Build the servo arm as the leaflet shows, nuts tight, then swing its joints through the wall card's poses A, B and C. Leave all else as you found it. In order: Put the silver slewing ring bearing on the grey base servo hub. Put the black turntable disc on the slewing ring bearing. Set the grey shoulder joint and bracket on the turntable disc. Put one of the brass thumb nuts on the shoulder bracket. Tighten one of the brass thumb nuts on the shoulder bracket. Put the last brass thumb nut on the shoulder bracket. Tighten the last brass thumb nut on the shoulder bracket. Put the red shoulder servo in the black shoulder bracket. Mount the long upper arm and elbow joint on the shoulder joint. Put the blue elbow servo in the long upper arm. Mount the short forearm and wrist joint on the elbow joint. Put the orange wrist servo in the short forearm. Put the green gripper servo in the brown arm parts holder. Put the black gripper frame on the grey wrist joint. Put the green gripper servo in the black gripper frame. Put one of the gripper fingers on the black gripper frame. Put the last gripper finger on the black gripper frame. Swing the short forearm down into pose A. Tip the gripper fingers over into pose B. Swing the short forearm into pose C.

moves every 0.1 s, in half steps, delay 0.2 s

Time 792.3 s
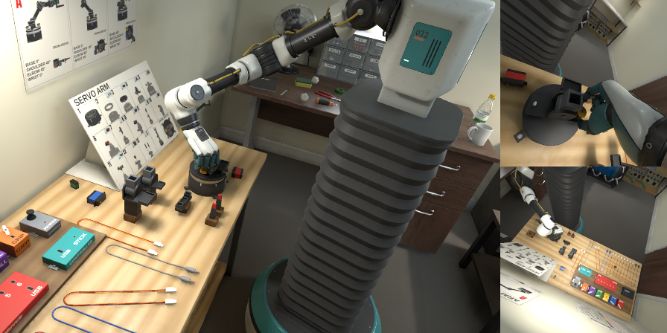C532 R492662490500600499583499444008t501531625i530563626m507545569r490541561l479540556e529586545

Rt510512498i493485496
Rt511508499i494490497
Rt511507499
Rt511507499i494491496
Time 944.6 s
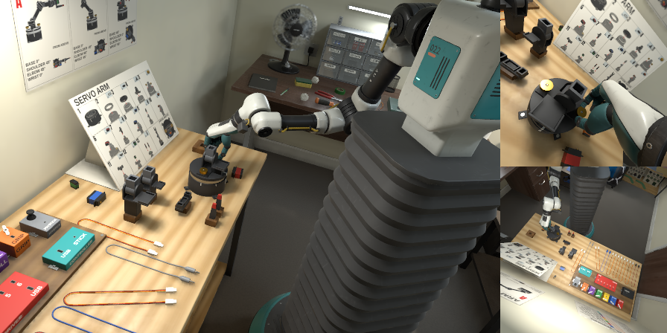C532 R498662512500600500402500520009t515530624i515563625m507544571r490540563l479539557e602610518

R502498500500520500500m500500497r500500497l500500498
R502498500502522500500m500500497l500500498
R502496500502522500500m500500497r499500497l500501498
R502496500500520498500
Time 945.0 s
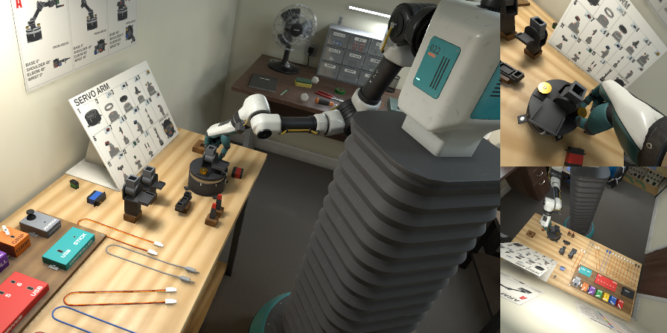C532 R498662512500600499405500530008t515530624i516563625m507544568r491540560l479539554e602612514

R501496502500520498500m500500497r500501498l500501498
R501498502502520500500
R503498503502522500500
R503496503502522500500t505526490m500501499r499501499l500501499
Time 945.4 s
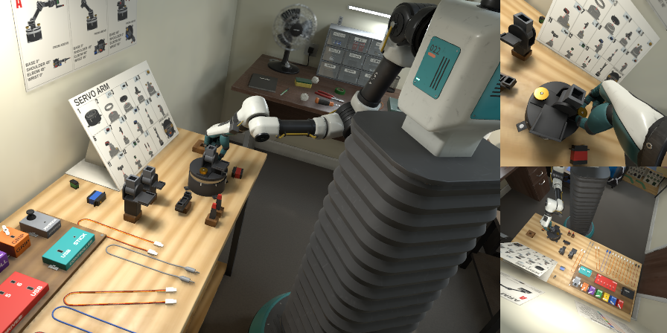C532 R498662512500600499410500543008t514531624i516562625m507544565r490541557l478541552e600613510

R503496503500522498500
R503498503500520498500
R503498503500520500500t507526490r500502499
R504496501502520500500
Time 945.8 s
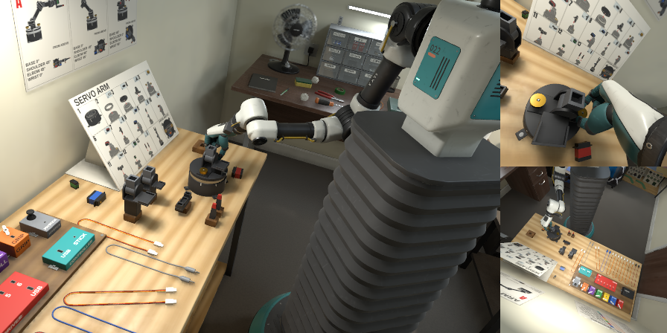C532 R498662512500600500418500557008t513531624i516562625m507545563r490542556l478542551e599613507

R502496499502522500500
R500498498500518500500
hold
R502496499
